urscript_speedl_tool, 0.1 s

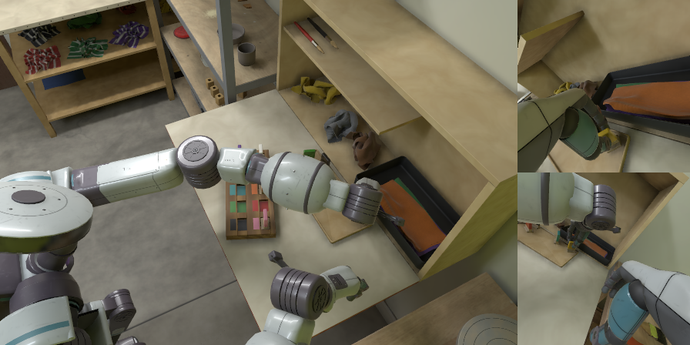R 167 940 339, 0 100 0, 90 0 43, 74, tips 21 10 153, 30 105 154, 5 106 155. L 306 1027 639, 2 100 5, -31 6 -95, 8, tips 22 -43 153, 30 -70 154, 6 -72 154. Base. Camera 1088, 0 80 61, 100 0 0

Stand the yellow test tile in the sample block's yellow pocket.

speedl(in_tool([0.000, 0.000, 0.000, 0.00, 0.00, 0.00]), a=5) # right
rq_move(95) # right
set_thumb([0.000, 0.000, 0.000]) # right
set_index([0.000, 0.000, 0.000]) # right
set_middle([0.000, 0.000, 0.000]) # right
speedl(in_tool([0.000, -0.007, -0.090, 0.00, 0.00, 0.00]), a=5) # left
rq_move(255) # left
set_thumb([0.000, 0.000, 0.000]) # left
set_index([0.000, 0.000, 0.000]) # left
set_middle([0.000, 0.000, 0.000]) # left
set_base([0.000, 0.000, 0.00])
